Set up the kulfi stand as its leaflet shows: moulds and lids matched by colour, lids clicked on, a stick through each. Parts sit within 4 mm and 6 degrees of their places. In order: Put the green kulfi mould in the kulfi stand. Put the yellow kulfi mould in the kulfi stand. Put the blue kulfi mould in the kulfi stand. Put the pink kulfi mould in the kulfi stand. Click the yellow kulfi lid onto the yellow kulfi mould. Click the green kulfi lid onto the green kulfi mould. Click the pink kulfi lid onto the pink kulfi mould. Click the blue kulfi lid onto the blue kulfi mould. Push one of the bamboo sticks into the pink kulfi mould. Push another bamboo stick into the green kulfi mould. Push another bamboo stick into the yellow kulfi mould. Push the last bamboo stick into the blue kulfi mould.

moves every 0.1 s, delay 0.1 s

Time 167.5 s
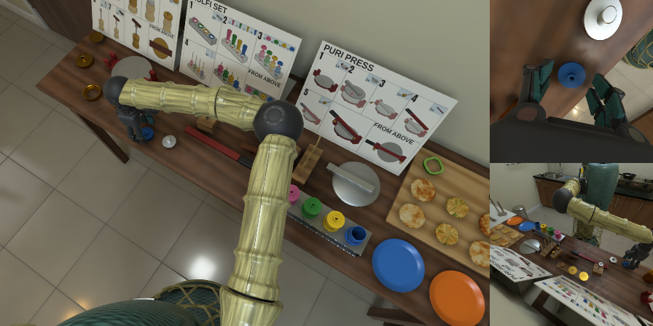C568 R410751381500600500477500403070e518667338

R500510499
R500504500
hold
R500500500
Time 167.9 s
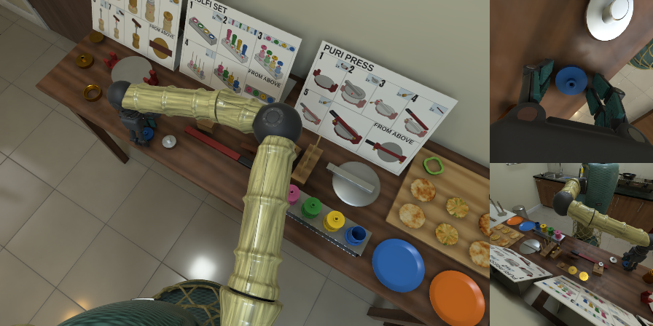C568 R410757381500600500477500403070e518671338

R500499500500500500472
hold
hold
hold
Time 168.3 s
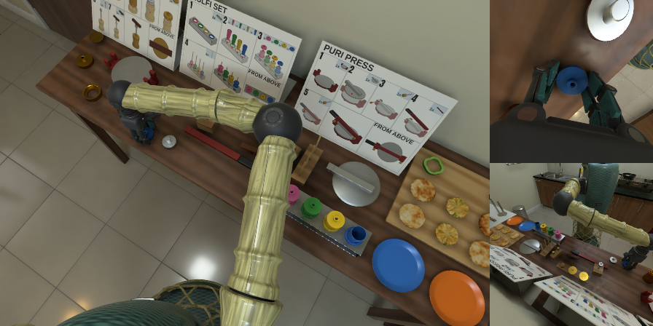C568 R410756381500600500477500403049e518671338

R499501499
hold
hold
R500501500500500500490
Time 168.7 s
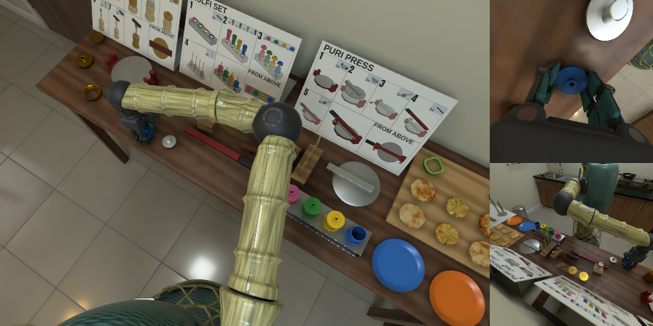C568 R410756381500600500477500403049e518670338

hold
hold
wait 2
R500491500
R501479499
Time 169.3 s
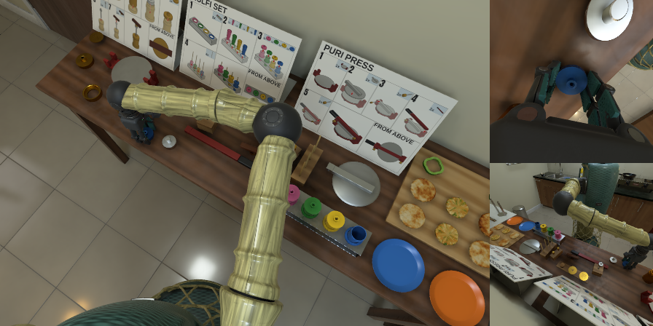C568 R410756381500600500477500403048e518670338

R507463496e512483495
R515455491e521479492
R531459484e535477487
R544469477e548480482
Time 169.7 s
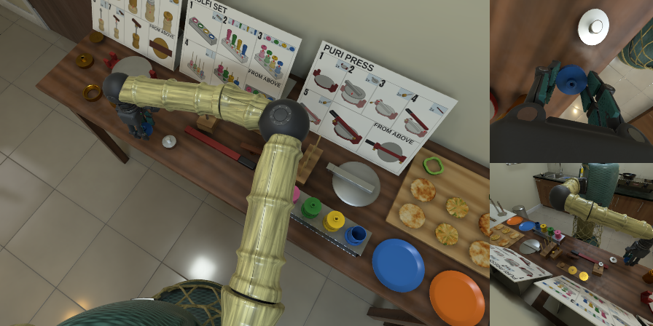C568 R413743379500600501477501403048e523663336

R553481472e556487478
R556489470e558491475
R556494469e557496473
R557494468e555497470
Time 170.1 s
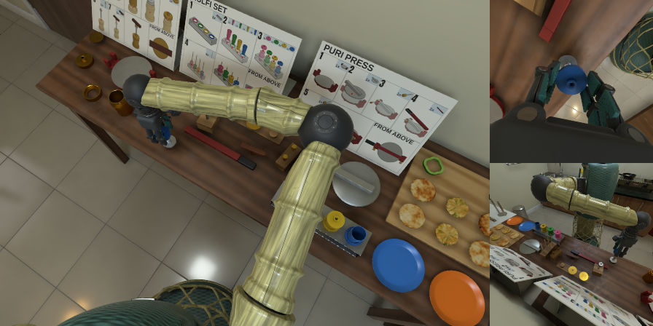C568 R434733368500600501477501403048e545656327

R557494468e556498466
R557494469e554500463
R557494469e553502460
R557493469e552504456
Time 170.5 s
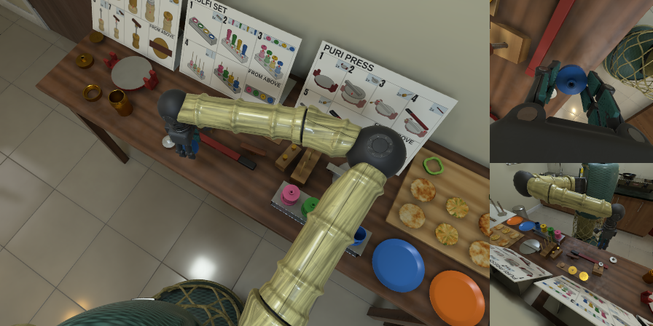C568 R458731354500600501477501403048e570656312

R557493469e550506453
R557494469e549508449
R557494469e546510446
R557494468e544513442
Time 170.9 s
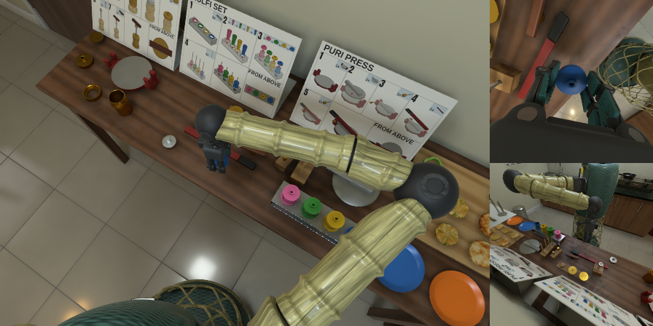C568 R483728340499600501477500403048e592658292

R557493468e542517438
R557494469
R557494469
R556494469
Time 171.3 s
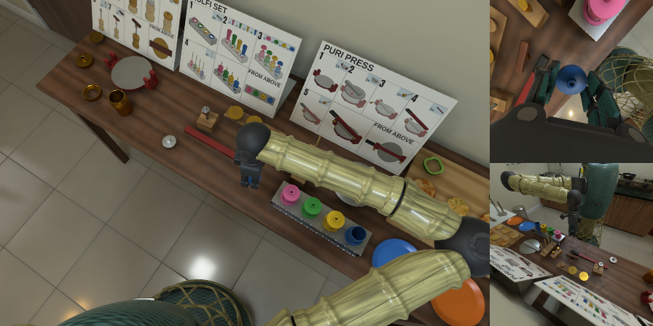C568 R507725327499600500477500403049e610665264

R556493469
R557493469
R557494469
R557494469
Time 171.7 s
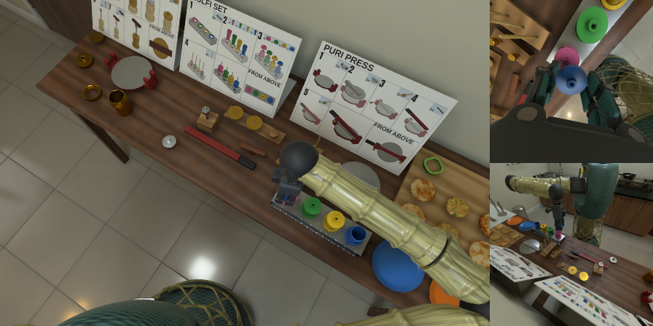C568 R531722313499600500477500403049e621677234

R557494469
R556494469500500498500
R555494470e495531442
R551496471
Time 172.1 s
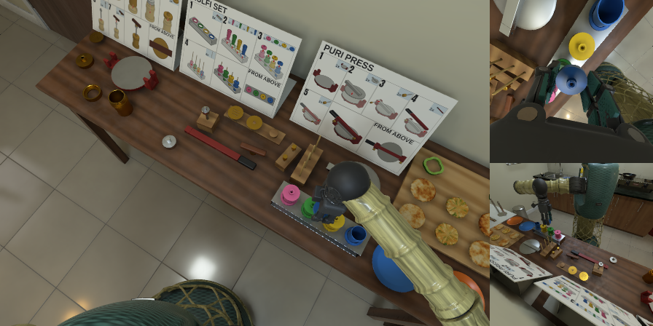C568 R555720300499600501477501403049e622694204

R543501476
R533505482e493513467
R521508489e495501477
R510509494e497496486
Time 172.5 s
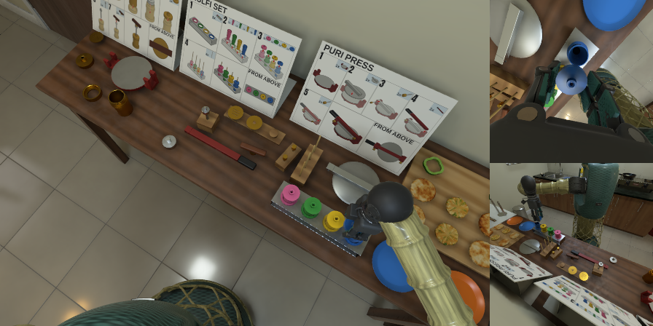C568 R572720290499600501477501403049e619703185

R503505498
hold
hold
hold
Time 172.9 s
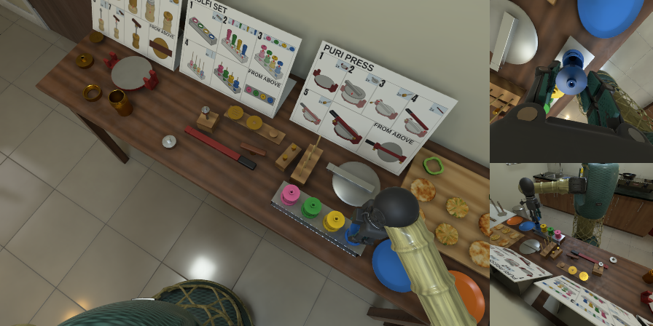C568 R577723287500600500477500403048e618702181

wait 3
R499500501
hold
hold
R499499500
hold
R500500500
R505507499
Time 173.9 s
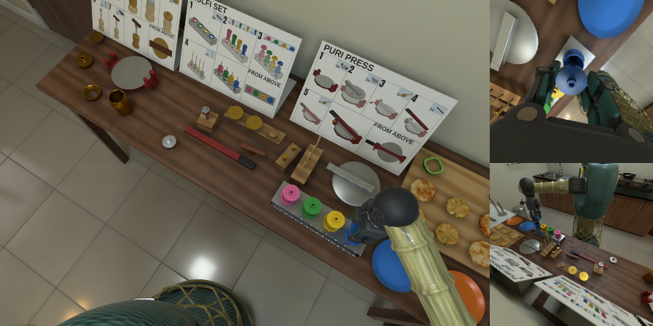C568 R576723288500600500477500403048e618702182

R509514497
R508519497
R504521499
R501517500
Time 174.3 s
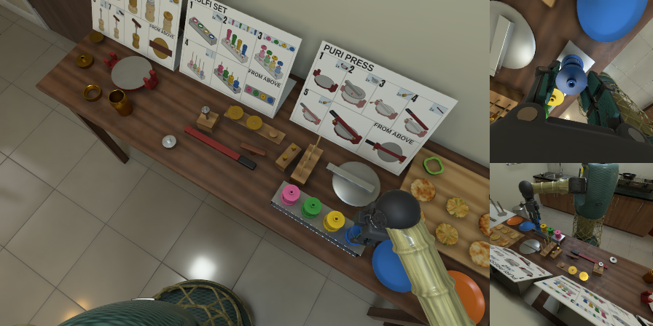C568 R579728287500600500477500403048e617703178

R499511500
R499507500
R500508500
R500510500
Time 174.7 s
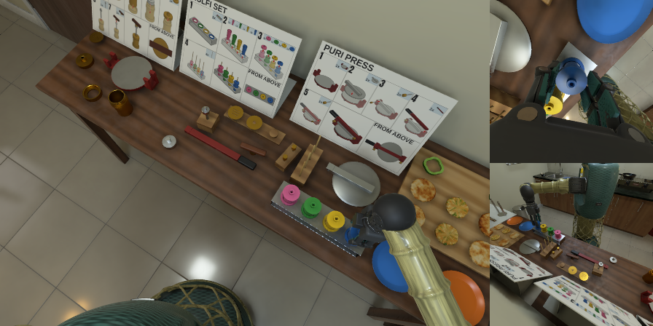C568 R579733287500600500477500403049e617703177

R500510500
R499506500
R499508500
R500508500
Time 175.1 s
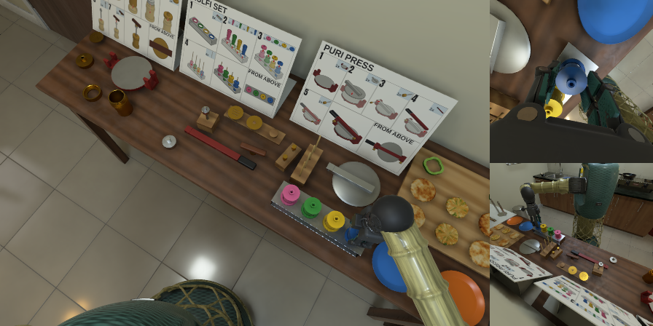C568 R580735287501600500477501403049e616704176

hold
R500504500
R500501500
R500500500
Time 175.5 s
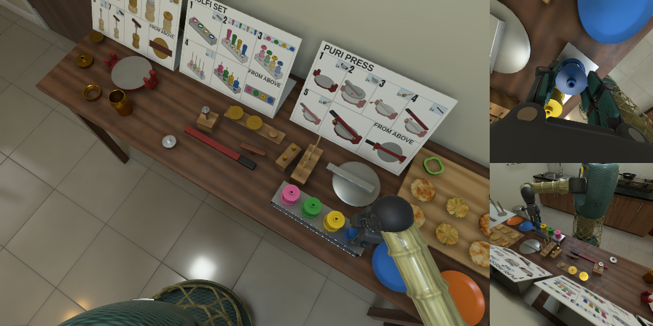C568 R580735287501600500477500403048e616704176

hold
hold
R499500500500500500515
hold
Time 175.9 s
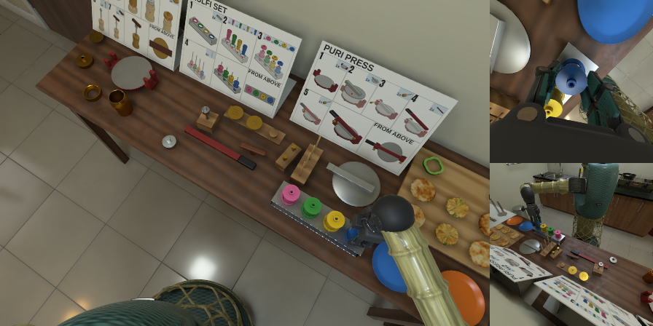C568 R580735287500600500477500403049e616704176

hold
hold
R500495500500500500506
R500486500
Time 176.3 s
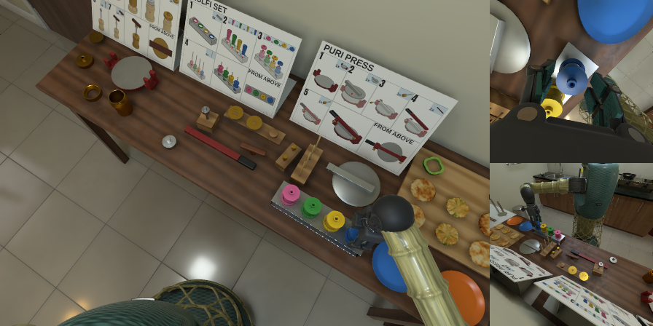C568 R580735287500600500477500403067e616704176

R498473503500504500460
R497460508500510500460
R493458519500517500460
R489465535499523500468
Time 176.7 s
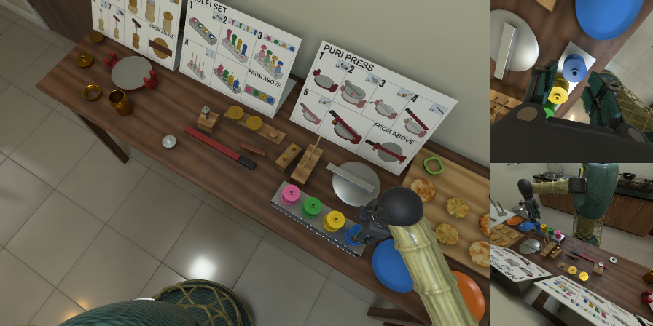C568 R579722289500600501467501405044e618702180

R485478546499526500500
R484489551500528500500
R484496549500529500500
R485499547500529500500
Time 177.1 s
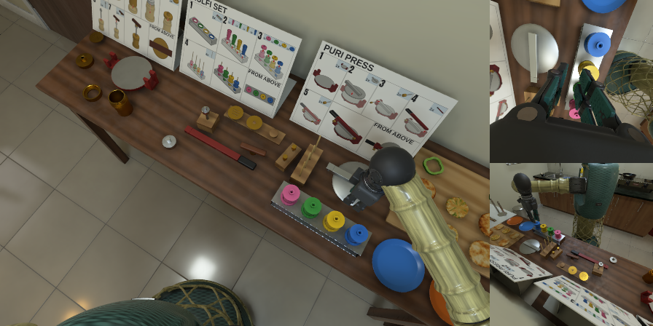C568 R574714306500600500438500422024e622692202

R485500547501528500500
R485500547501528500500
R485500547501528500500
R484500549501528500500
